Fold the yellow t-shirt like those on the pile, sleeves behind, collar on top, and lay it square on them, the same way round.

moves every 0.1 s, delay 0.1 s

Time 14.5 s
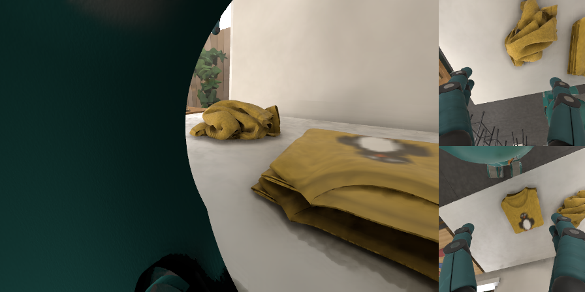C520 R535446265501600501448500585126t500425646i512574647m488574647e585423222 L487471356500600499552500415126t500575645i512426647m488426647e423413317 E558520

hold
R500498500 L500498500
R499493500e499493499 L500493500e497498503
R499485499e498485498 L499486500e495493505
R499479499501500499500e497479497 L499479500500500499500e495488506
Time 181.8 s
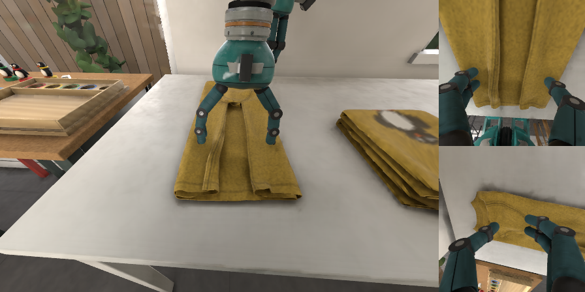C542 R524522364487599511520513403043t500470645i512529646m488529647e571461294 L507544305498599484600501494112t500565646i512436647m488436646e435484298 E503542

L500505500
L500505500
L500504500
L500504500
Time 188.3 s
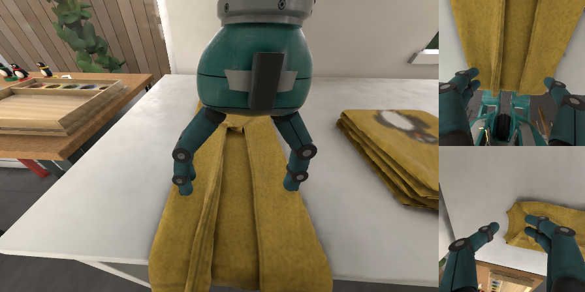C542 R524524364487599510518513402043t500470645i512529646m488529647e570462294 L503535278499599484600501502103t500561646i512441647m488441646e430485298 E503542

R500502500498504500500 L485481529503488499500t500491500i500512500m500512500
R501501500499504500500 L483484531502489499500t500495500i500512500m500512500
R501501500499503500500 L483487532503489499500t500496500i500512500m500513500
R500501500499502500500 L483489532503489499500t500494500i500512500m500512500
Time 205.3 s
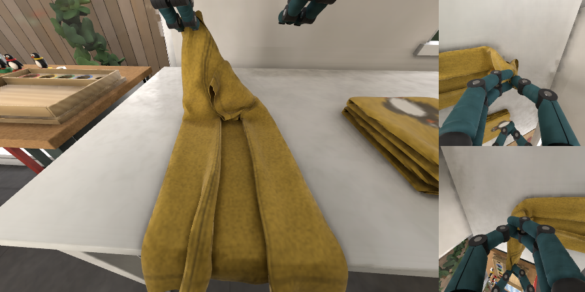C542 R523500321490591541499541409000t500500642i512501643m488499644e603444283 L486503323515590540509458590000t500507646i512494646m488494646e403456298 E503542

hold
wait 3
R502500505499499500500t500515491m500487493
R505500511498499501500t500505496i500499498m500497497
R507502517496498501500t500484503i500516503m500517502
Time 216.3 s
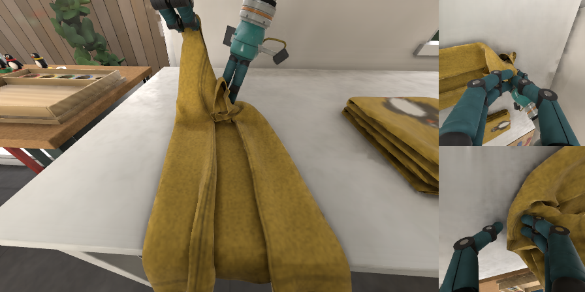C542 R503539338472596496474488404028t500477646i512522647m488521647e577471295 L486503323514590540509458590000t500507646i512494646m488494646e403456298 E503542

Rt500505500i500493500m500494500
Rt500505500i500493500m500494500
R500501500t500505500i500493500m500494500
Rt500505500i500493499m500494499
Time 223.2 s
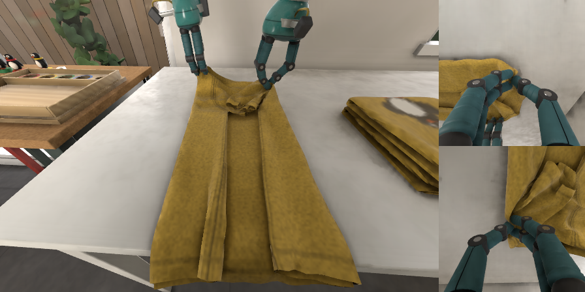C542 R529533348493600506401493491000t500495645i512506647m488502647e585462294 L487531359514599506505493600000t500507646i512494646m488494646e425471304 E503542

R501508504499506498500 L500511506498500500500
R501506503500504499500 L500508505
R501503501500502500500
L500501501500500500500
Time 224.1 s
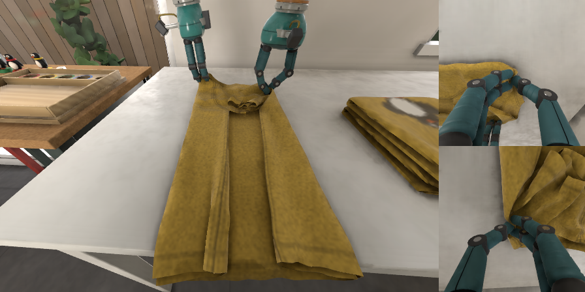C542 R529536350495600505400495498000t500495645i512506647m488502647e583463294 L487536361514599504506495600000t500507646i512494646m488494646e428472304 E503542

R501507501495500495500t500524485i500479489m500481489
R500505501496500496500t500513491i500489493m500491493
Rt500492499i500508499m500511499
R501501500t500478501i500522500m500520500
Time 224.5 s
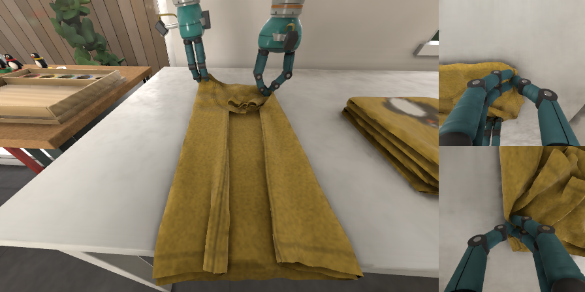C542 R529538350500600500400500498000t500495645i512506647m488503646e579464296 L487536361514599504506495600000t500507646i512494646m488494646e428472304 E503542

Rt500474501i500522500m500522500
Rt500479501i500519501m500522501
Rt500491500i500509500m500512500
Ri500503500
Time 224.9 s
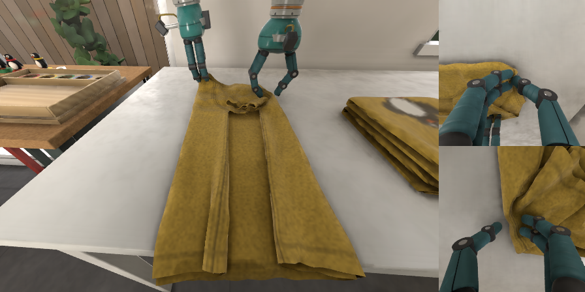C542 R530539350500600500400500499040t500470645i512528647m488526646e579464296 L487536361514599504506495600000t500507646i512494646m488494646e428472304 E503542

hold
hold
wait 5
R498500500
R496500500
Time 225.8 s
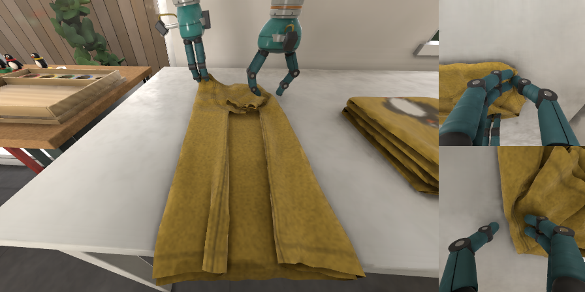C542 R529539350500600500400500499043t500469646i512529647m488529646e578464296 L487536361514599504506495600000t500507646i512494646m488494646e428472304 E503542

R495500500
R495500500
R495500500
R496500501
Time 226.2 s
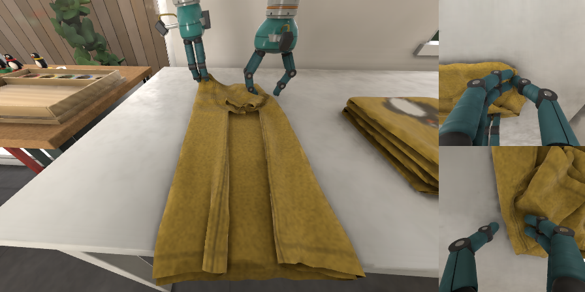C542 R527539350500600500400500498043t500469646i512529647m488529646e577465296 L487536361514599504506495600000t500507646i512494646m488494646e428472304 E503542

R496500501
R495499500
R495497500
R495494500500499500500
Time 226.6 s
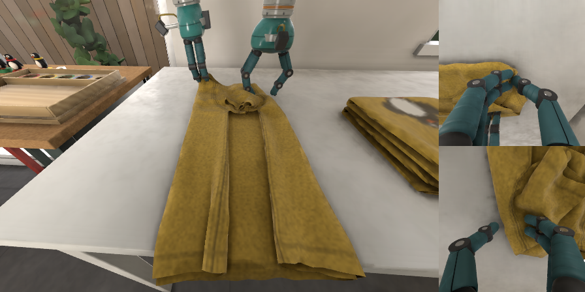C542 R525538350500600500400500498043t500469646i512529647m488529646e575465296 L487536361514599504506495600000t500507646i512494646m488494646e428472304 E503542

R495489501500497500500
R496484501500495500500
R497482500500493500500
R499483500500492500500
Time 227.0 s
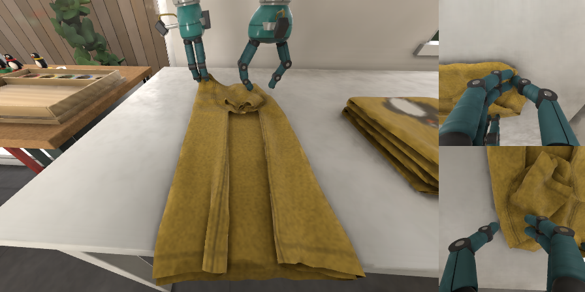C542 R524532350500600500400500492043t500469646i512529647m488529646e575461297 L487536361514599504506495600000t500507646i512494646m488494646e428472304 E503542

R499486500500494500500
R500491500500496500500
R500495500
hold
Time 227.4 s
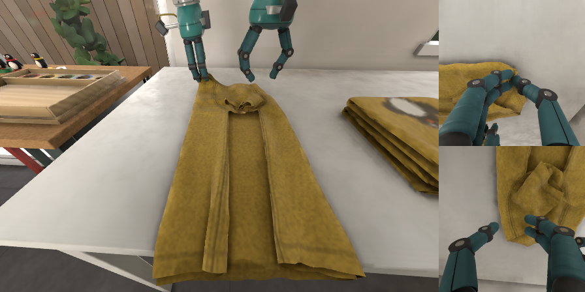C542 R523528350500600501401500485043t500469646i512529647m488529646e575459297 L487536361514599504506495600000t500507646i512494646m488494646e428472304 E503542

hold
hold
L499500499 B501500500
L499500496 B503499500
L498500493 B507498500
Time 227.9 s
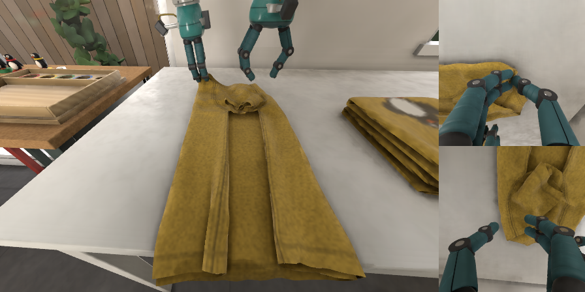C542 R523528350500600501401500485043t500469646i512529647m488529646e575459297 L487535361514599504505495600000t500507646i512494646m488494646e427472304 E503542

L498501491 B510498500
L497501490499500500500 B512497500
L496501489 B512497501
L497500488 B512497501
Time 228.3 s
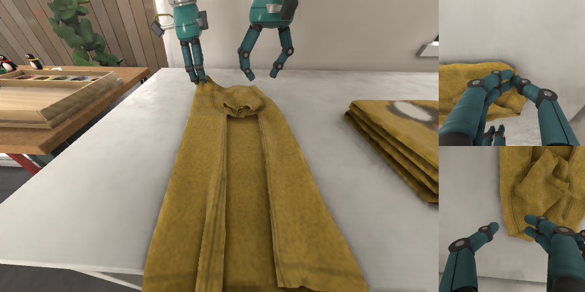C542 R523528350500600500401500485043t500469646i512529647m488529646e575459297 L486536356514599504505495600000t500507646i512494646m488494646e422473303 E503542

L498500489 B510498500
L498500493 B508498500
L499500496
hold
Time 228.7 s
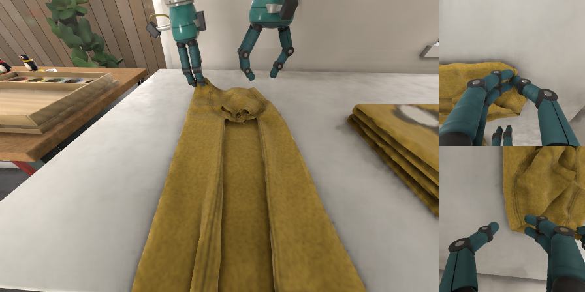C542 R523528350500600500401500485043t500469646i512529647m488529646e575459297 L485536353514599504505495600000t500507646i512494646m488494646e419473302 E503542

hold
hold
hold
hold
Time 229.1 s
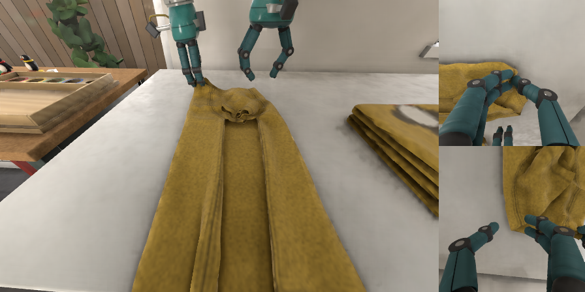C542 R523528350500600500401500485043t500469646i512529647m488529646e575459297 L485536353514599504505495600000t500507646i512494646m488494646e419473302 E503542

hold
hold
R499500501500497500500
R499500502499493501500
R498500503499488501500
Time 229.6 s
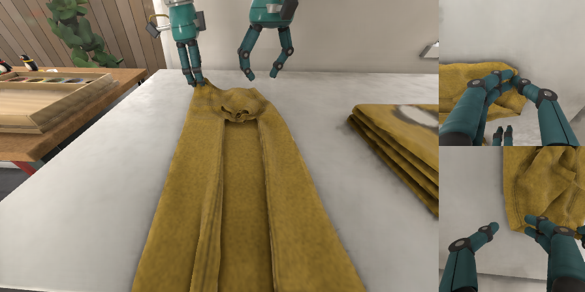C542 R523528350500600500402500482043t500469646i512529647m488529646e575459297 L485536353514599504505495600000t500507646i512494646m488494646e419473302 E503542

R498501503499485501500
R498501503499484501500
R498501504499484502500
R498502504499484502500
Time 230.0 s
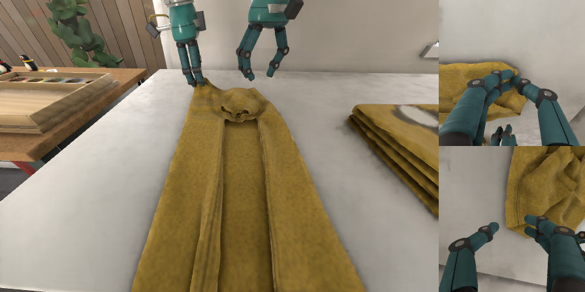C542 R522528352498600498408498461043t500469646i512529647m488529646e573460297 L485536353514599504505495600000t500507646i512494646m488494646e419473302 E503542

R498502504499484501500
R497502504499484501500
R497502505499484501500
R498503504499484501500
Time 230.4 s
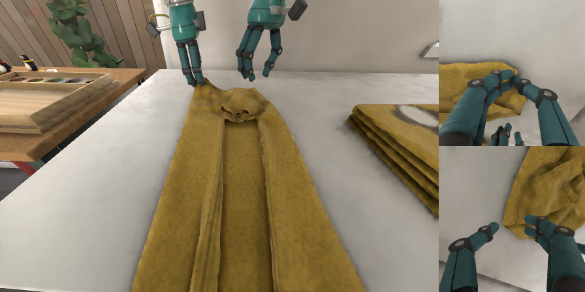C542 R521529354497600496420495440043t500469646i512529647m488529646e569462298 L485536353514599504505495600000t500507646i512494646m488494646e419473302 E503542

R498503504499484502500
R498503504499484502500
R497503504499484501500
R498505505499484501500
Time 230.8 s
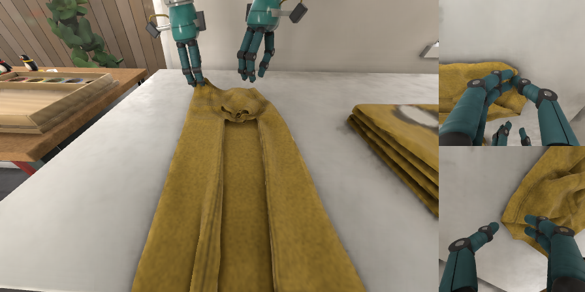C542 R520530355496600494437492422043t500469646i512529647m488529646e565463299 L485536353514599504505495600000t500507646i512494646m488494646e419473302 E503542

R498507505498484501500
R498510504498484501500
R498512504498484502500
R499511504499487501500
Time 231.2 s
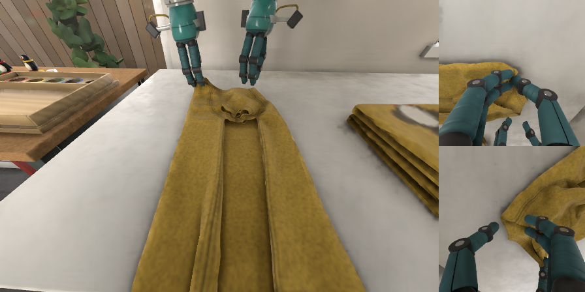C542 R519533357496599490458489410043t500469646i512529647m488529646e557466299 L485536353514599504505495600000t500507646i512494646m488494646e419473302 E503542

R499508503499491501500
R499504502500495500500
hold
hold
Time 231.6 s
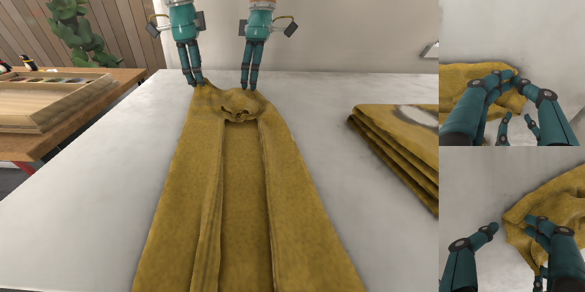C542 R519536358497599488469488406043t500469646i512529647m488529646e553468299 L485536353514599504505495600000t500507646i512494646m488494646e419473302 E503542

hold
R500501500
R501503499
R501506499500500501500
R502507500
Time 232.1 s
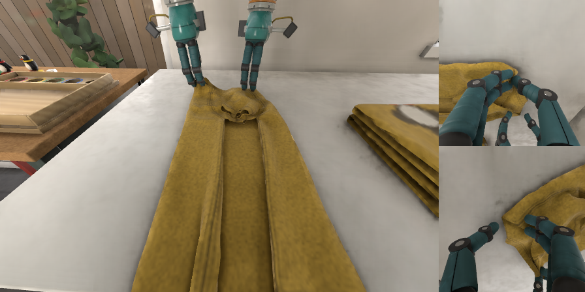C542 R519537358497599488469488406043t500469646i512529647m488529646e554469298 L485536353514599504505495600000t500507646i512494646m488494646e419473302 E503542

R502506500
R501504499
hold
hold
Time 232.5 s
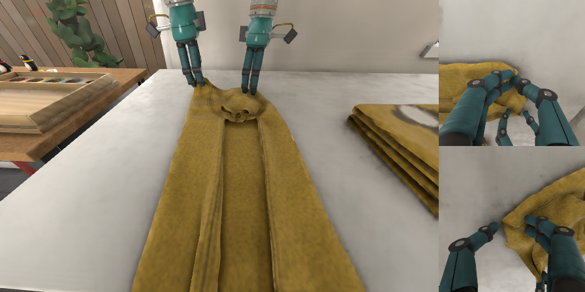C542 R520539358496599488469488406043t500469646i512529647m488529646e555470298 L485536353514599504505496600000t500507646i512494646m488494646e419473302 E503542

hold
R500501500
R500502500
R500502500
R500503500
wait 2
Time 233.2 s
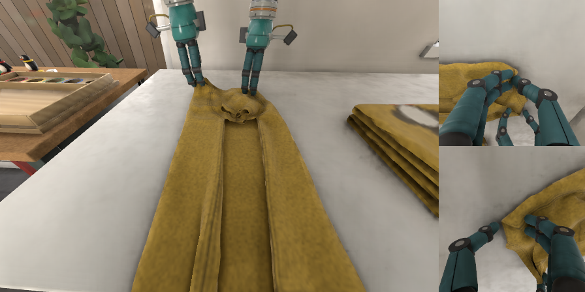C542 R520540358496599489469488406042t500470645i512529647m488529646e554470298 L485536353514599504505495600000t500507646i512494646m488494646e419473302 E503542

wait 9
Rt500498501
hold
R499502499500500500500
R499503499502500499500
R500503499503500499500
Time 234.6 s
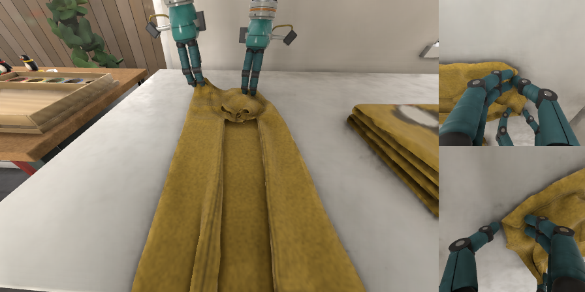C542 R520540358497600491469490406042t500470645i512529647m488529646e556469298 L485536353514599504505495600000t500507646i512494646m488494646e419473302 E503542

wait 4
R500503499
Rt500497501
hold
R500503500
hold
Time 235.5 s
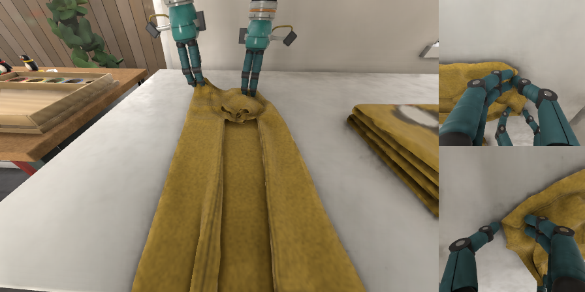C542 R520540358497600493469492405042t500470646i512529647m488529646e558469298 L485536353514599504505495600000t500507646i512494646m488494646e419473302 E503542

hold
hold
hold
hold
hold
Rt500496500
hold
hold
Rt500496501
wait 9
Rt500496502i500501500
hold
hold
hold
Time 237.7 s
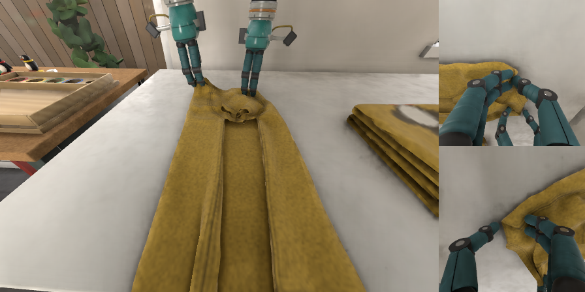C542 R520540358497600493469492405042t500470646i512529647m488529646e558469299 L485536353514599504505495600000t500507646i512494646m488494646e419473302 E503542

Rt500495501
Ri500499500
hold
hold
hold
hold
Rt500495500
hold
hold
hold
Rt500495501
hold
Ri500501500
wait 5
R500502499t500503501i500495500m500496500
R500502498t500504500
R499503497i500495500m500496500
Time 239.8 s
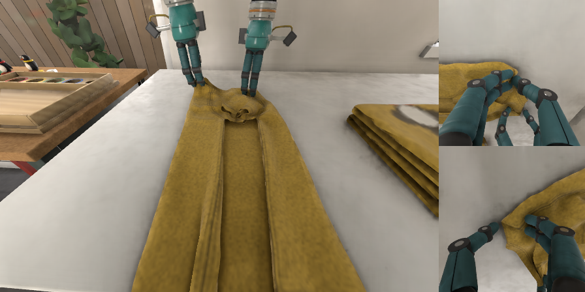C542 R520540358497600493469492405041t500470646i512528647m488528646e558469298 L485536353514599504505495600000t500507646i512494646m488494646e419473302 E503542

R499503496t500506500i500495500m500496501
R499502496i500495500m500496500
R499502496t500505500i500495500m500496500
R499502496t500505500i500495500m500495500
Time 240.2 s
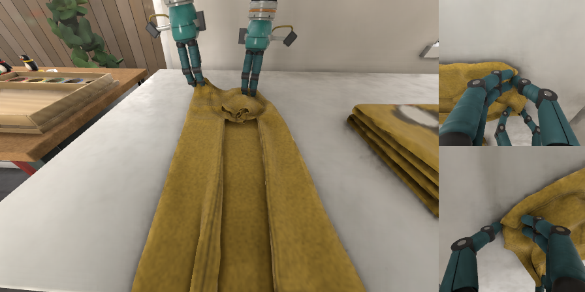C542 R519540357497600493469492405031t500475646i512522647m488523647e560469298 L485536353514599504505495600000t500507646i512494646m488494646e419473302 E503542

R499502496t500505500i500495500m500496500
R499502496t500505500i500495500m500496500
R499502497t500505500i500495500m500496500
R499502497t500505500i500495500m500496500
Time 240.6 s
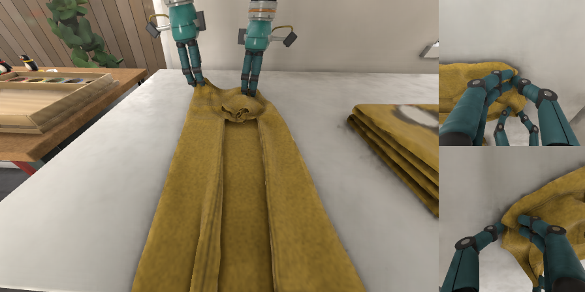C542 R519540355497600492469492405021t500480646i512517646m488518646e561469298 L485536353514599504505495600000t500507646i512494646m488494646e419473302 E503542

R499502496t500505500i500495500m500496500
R499502497t500505500i500495500m500496500
R499502497t500505500i500496500m500496501
R499502497t500505500i500495500m500497501
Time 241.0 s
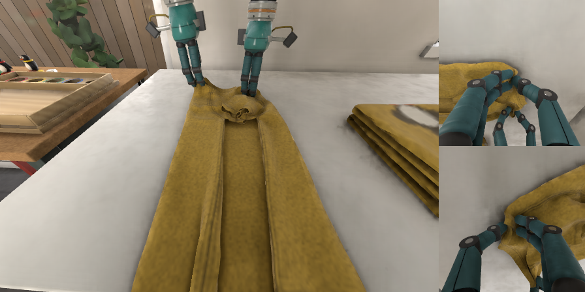C542 R518540354497600492469492405010t500485646i512512646m488513646e562469298 L485536353514599504505495600000t500507646i512494646m488494646e419473302 E503542

Rt500506500m500496501
R500503500t500506499i500496500m500496500
R500503500t500506499i500495500m500495500
Rt500506499m500494500
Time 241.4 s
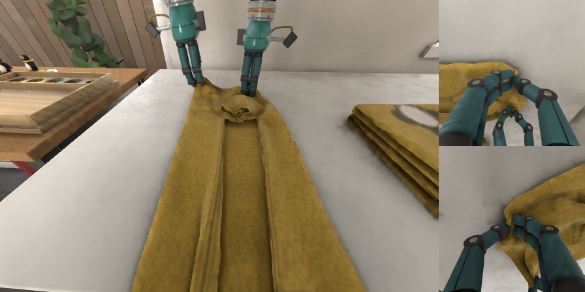C542 R518540354497600492469492405003t500490646i512509647m488509647e562469298 L485536353514599504505495600000t500507646i512494646m488494646e419473302 E503542

Rt500502500i500499500
Rt500506498i500496499m500496499
R501503501t500516492i500488495m500489494
R501502501t500525486i500481491m500482490
Rt500527484i500479489m500480489
R500502500
hold
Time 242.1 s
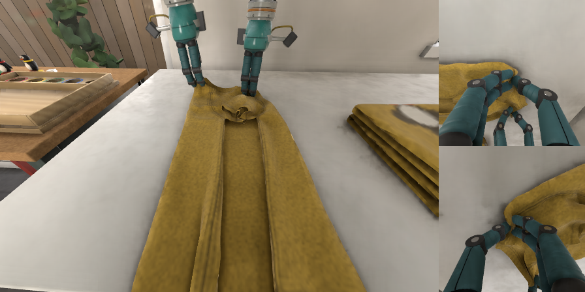C542 R518540354497600492469491405000t500491646i512507647m488506646e563469298 L485536353514599504505495600000t500507646i512494646m488494646e419473302 E503542

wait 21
R500501500
R501497500502500500500 L500499500
R501491499504500501500 L500497499501500500500
R501484498505499502500 L500493498
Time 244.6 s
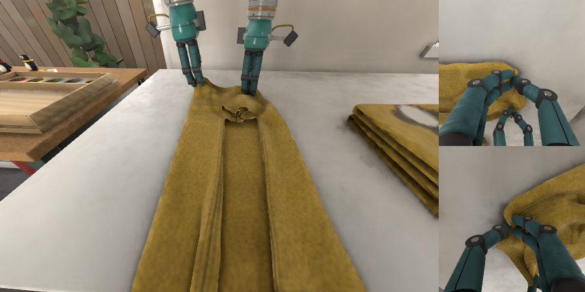C542 R518538353497600495469494405000t500492646i512507647m488506646e566467298 L485535352514599504505495600000t500507646i512494646m488494646e419473302 E503542

R501479496507499502500 L500491497502500500500
R501477495508499502500 L500489495502500499500
R502478493507498501500 L500487493503500499500
R501480490507498500500 L500485491504499500500
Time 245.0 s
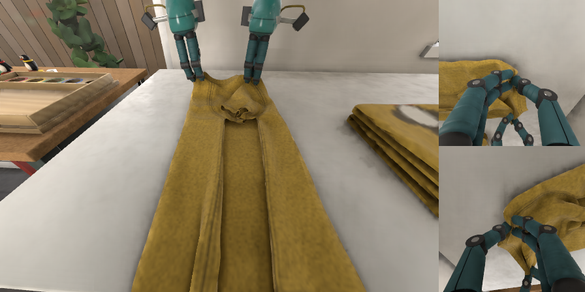C542 R519529351494600506471504404000t500492646i512507646m488506646e576461297 L485530351515599508505491599000t500507646i512494646m488494646e415471302 E503542

R501481488507498500500 L500483489505499500500
R501482486506498500500 L500483487505500500500
R501483485506497500500 L500483485505500500500
R500484484506497499500 L501484483505500500500
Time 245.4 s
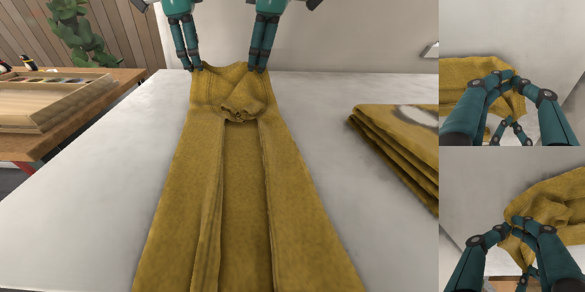C542 R519521346494599516474514404000t500492646i512507646m488506646e584456294 L485523345515598516504483599000t500507646i512494646m488494646e410467300 E503542

R500485483506498499500 L500485483505500499500
R501486482506499499500 L500486482505500499500
R501487481505500500500 L500487481505499500500
R500488481505500500500 L501488480505499500500
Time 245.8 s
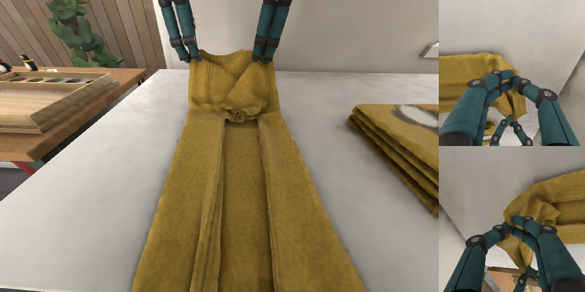C542 R519515338495597525476523406000t500492646i512507646m488505646e590451291 L485516338515596524504475597000t500507646i512494646m488494646e405464299 E503542

R500489480505500500500 L501490480505500500500
R500490479505500499500 L500491479504500500500
R500491479504500499500 L500491479504500500500
R500494483503500500500 L500494483504500500500
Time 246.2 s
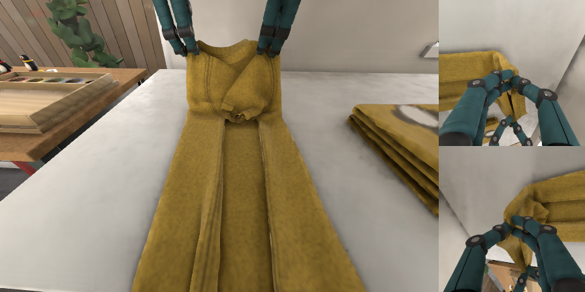C542 R520510329495595532476530408000t500492646i512507646m488505646e594448289 L485512329515594531503468595000t500507646i512494646m488494646e402462297 E503542

R500496488502500500500 L499496488503500500500
R500498494 L500499494
L500500498
R500500500500500500500
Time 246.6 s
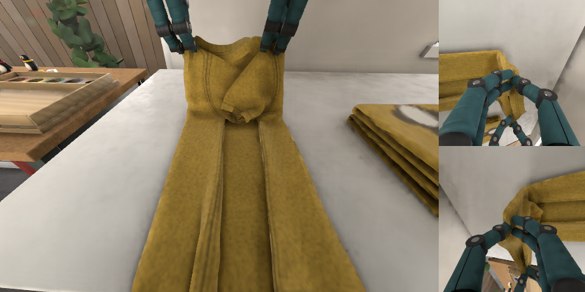C542 R519509326495594534476532408000t500492646i512507646m488505646e595447288 L485511326515593533503466594000t500507646i512494646m488494646e401462297 E503542

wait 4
B499500500
B492500500
B480499500
B466498500
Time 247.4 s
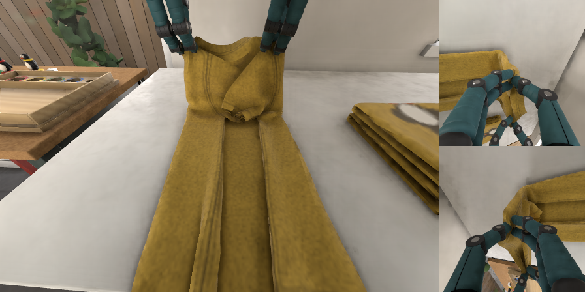C542 R519509326495594534476532408000t500492646i512507646m488505646e595447287 L485511326515593533503466594000t500507646i512494646m488494646e401462296 E503542

B454497500
B445497500
B440497500
B438497500
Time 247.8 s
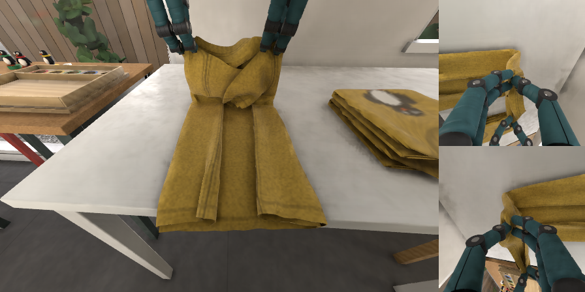C542 R519509326495594534476532408000t500492646i512507646m488505646e595447288 L485511326515593533503466594000t500507646i512494646m488494646e401462297 E503542

B439496500
B444497500
B451497500
B461498500
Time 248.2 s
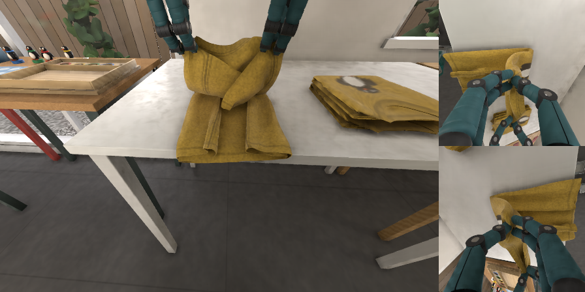C542 R519509326495594535476533408000t500492646i512507646m488505646e595447289 L485510326515593533503466594000t500507646i512494646m488494646e401462297 E503542

B473498500
B486499500
hold
hold
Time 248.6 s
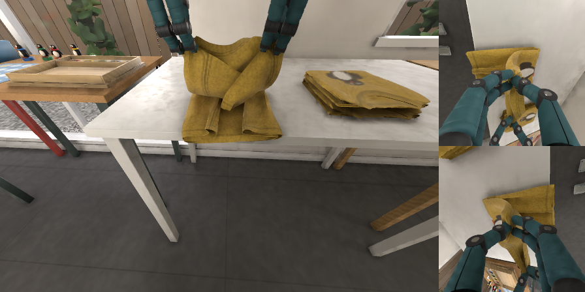C542 R519509326495594535476533408000t500492646i512507646m488505646e595447289 L485511326515593533503466594000t500507646i512494646m488494646e401462297 E503542

hold
hold
hold
hold
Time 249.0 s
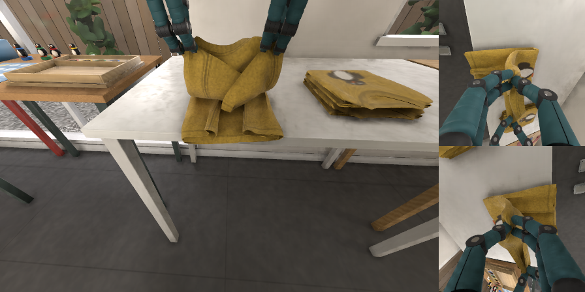C542 R519509326495594534476532408000t500492646i512507646m488505646e595447289 L485511326515593533503466594000t500507646i512494646m488494646e401462297 E503542

hold
hold
hold
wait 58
R501503498501500500500 L500503498501500500500
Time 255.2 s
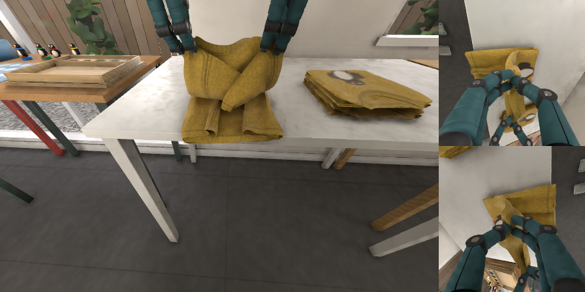C542 R519509326495594534476532408000t500492646i512507646m488505646e595447288 L485511326515593533503466594000t500507646i512494646m488494646e401462297 E503542

R502506495 L501506495
R504509491502500500500 L502510492502500500500
R504512490503500500500 L502513491503500500500
R504514489503500500500 L502514490503500500500
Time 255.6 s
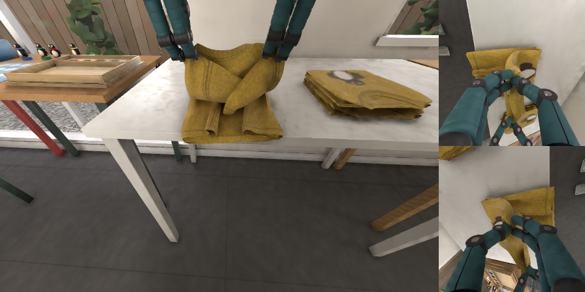C542 R521513323495593537476535409000t500492646i512507646m488505646e597449288 L485515323515592536503463593000t500507646i512494646m488494646e401464297 E503542

R504514490503500500500 L502514491503499499500
R505514490503500500500 L502515491503499499500
R505515491503500500500 L502516492503500500500
R504515492503500499500 L502515493503500500500
